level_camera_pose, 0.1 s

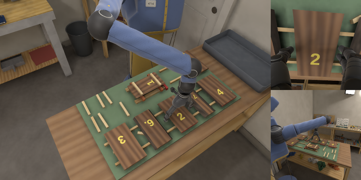R 255 981 577, 1 100 0, 84 -1 55, 145, tips 0 -85 177, 15 83 178, -15 83 178. Base. Camera 1032, 1 80 60, 100 -1 0
R564745394501600500584499555145t500500500i500500500m500500500 B500500500

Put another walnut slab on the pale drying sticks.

R564745394501600500584499555133t500509500i500491500m500491500
